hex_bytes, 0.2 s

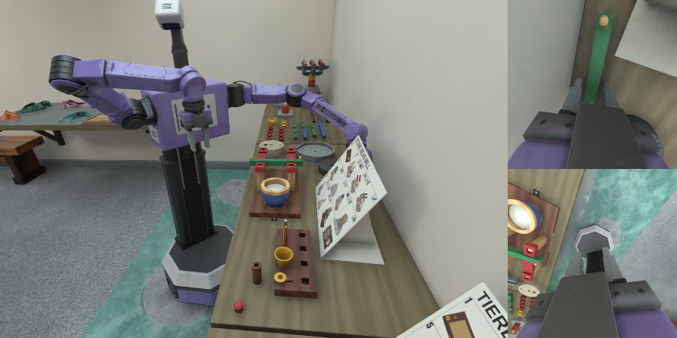R -199 353 838, 0 100 0, -87 0 -49, 39. L 458 620 1035, 20 96 -17, -98 21 3, 38. Base. Camera 1434, -2 47 88, 100 4 0

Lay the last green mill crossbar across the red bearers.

8008008008008008009717F880E82B80880A7FE98C800800800
